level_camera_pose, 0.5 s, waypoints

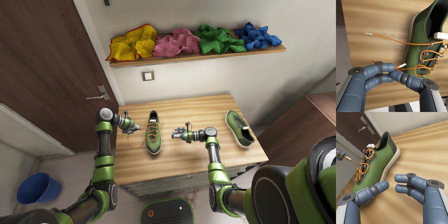R 39 823 449, -72 50 49, 69 41 59, 10, tips 0 -14 130, 12 13 131, -12 13 131. L -216 776 429, 14 98 15, 99 -14 4, 0, tips 0 3 126, 12 -3 129, -12 -2 128. Base. Camera 1787, 0 80 60, 100 0 0
R510706362428550549569541559010t500500500i500500500m500500500 L446694357514598515599486504000t500500500i500500500m500500500 B500500500

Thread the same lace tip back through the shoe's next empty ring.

L471692365529591529595476482000t500492495i500507495m500507496
